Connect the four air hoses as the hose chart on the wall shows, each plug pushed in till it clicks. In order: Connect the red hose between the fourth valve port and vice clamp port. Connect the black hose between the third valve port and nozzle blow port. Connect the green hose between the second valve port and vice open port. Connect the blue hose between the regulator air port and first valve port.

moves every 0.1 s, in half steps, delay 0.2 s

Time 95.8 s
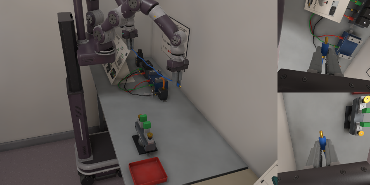C531 R551647510505600492411500454014e501553551 L489646630504600502589495546015e446541660

hold
hold
hold
hold
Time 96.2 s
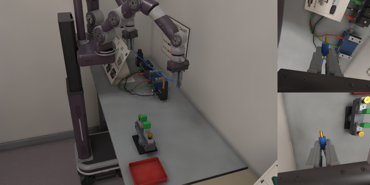C531 R551646511505599491411500454014e501553551 L489646631505600502589495546015e445541660

hold
hold
hold
R485496529500502500500 L501498528500496500500e502492507
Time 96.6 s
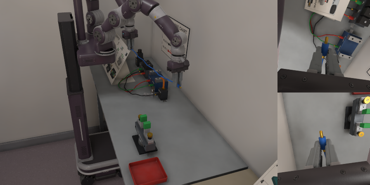C531 R551647510505600491411500454014e501553551 L489646630504600502589495546015e446541660

R474494554500506500500e496484511 L508496554501492498500e502486518
R462492582503508499500 L513496581499488496500e501480528
R452492604503508499500e485474524 L516496602503484492500e499478533
R447490617502506501500e465454562 L515494612504482489500e496476535
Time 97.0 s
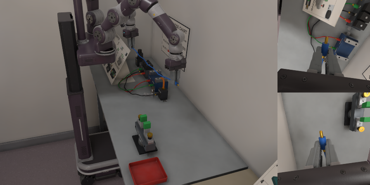C531 R547646520504600492410500457014e498548556 L491646640505600501586495550015e446538664

R446494625502506501500e462460565 L511496610505482487500e492480533
R447494628504504501500e461462560 L505496604505484487500e487484531
R450494627506500502500e464466557 L498496595504488489500e485484529
R452498627506496502500e466472558 L490496586504490489500e484486526
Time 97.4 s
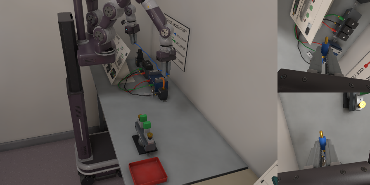C531 R537645545504600491408501461014e491538569 L494645662513599503579488561015e444534671

R453498630504492501500 L484498579503492491500
R452498632504488501500 L479498575500492494500
R452498632504484501500 L477498577499492496500
R454498632504480501500 L478498577499492496500
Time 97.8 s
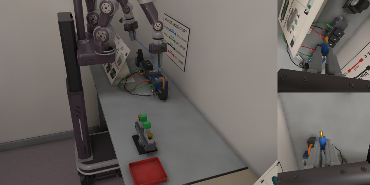C531 R528645571504600492410500456014e484533582 L491645678519598504574483565015e441532676

R454498632506478502500 L479498575501492496500
R455500630506476502500 L481498572502494494500
R455500630504474501500 L479500569504496495500
R455502630503474503500 L481502563
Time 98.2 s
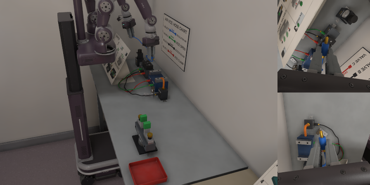C531 R519645597505600493418500443014e477531592 L488645693522597505570481569015e438531681

R456502633503474503500 L483502558505500498500
R458504634503476503500 L485504552505504498500
R457506631504478501500 L487504548506506500500
R457506631504482501500 L488504545508508501500
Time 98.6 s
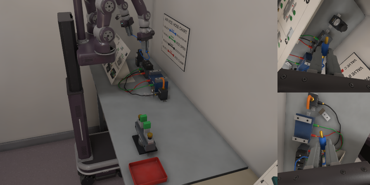C531 R509646627505600493431499428014e475532604 L484646706524597507570478568015e437532684

R457506631503486503500 L489504543508508501500
R457504631503490503500 L489506543508510501500
R458506629504494501500e496516539 L489506543508512503500e511502521
R459506630 L487506542509512505500
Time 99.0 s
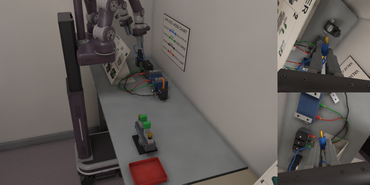C531 R502647650505600493437498422014e474537618 L483647715524597510574475563015e437533687

R460512628502500501500 L489510541511512506500
R463524627502506501500e495546592 L491524542511516506500e508504513
R468542618503512499500e499528555 L494542540510520508500e534526540
R481570593503520499500 L499568532512522509500e558538557
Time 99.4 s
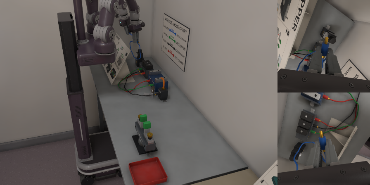C531 R495650677505600493437498423014e472546634 L481650724522597514581474553015e440535691

R495596566501524498500 L507594522511526510500
R506616543501528498500 L512612513513528511500
R511624527503530499500 L512624509512530513500
R508630518503530499500 L505630504510530514500
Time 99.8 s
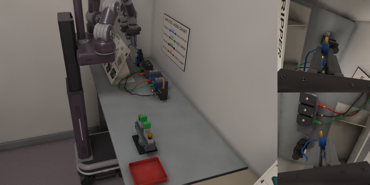C531 R493668692505599491425498434014e474563650 L482668729517597517591478536015e456546705

R506632513503528497500 L499630497503528516500
R502618507503522497500 L490616492498522518500
R501598503503514499500 L488596491493514521500
R502572501503508499500 L491570490489508517500
